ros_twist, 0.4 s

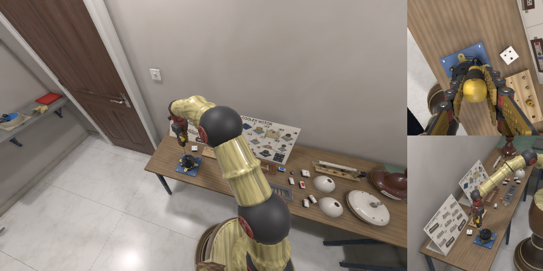R 597 377 236, -1 0 -100, 84 -54 -1, 31. Base. Camera 55 202 958, 64 4 -77, 7 -100 0

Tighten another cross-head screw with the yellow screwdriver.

twist: {linear: {x: 0.000, y: 0.002, z: 0.013}, angular: {x: 0.01, y: 0.02, z: 0.60}}
gripper: {position: 0.022}
cmd_vel: {linear: {x: 0.000, y: 0.000}, angular: {z: 0.000}}
